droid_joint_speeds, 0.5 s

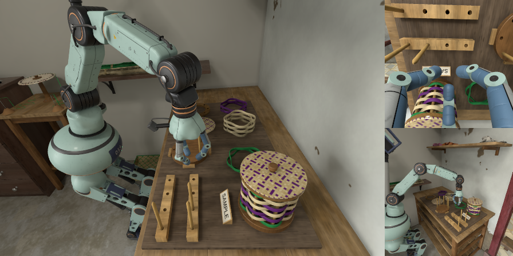R joints 37 30 73 8 69 -101, 458 -336 211, 1 1 -100, 48 88 1, 26, tips 0 -21 146, 18 11 147, -18 10 146. Torso joints 177. Base. Camera 509 -745 591, -8 82 -56, 100 3 -9

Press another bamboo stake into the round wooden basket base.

[0.14, 0.31, -0.17, 0.02, -0.12, -0.12, 0.82, 0.000, 0.000, 0.000, 0.000, 0.000, 0.000, 0.000, 0.000, 0.000, 0.000, 0.000, 0.000, 0.000]
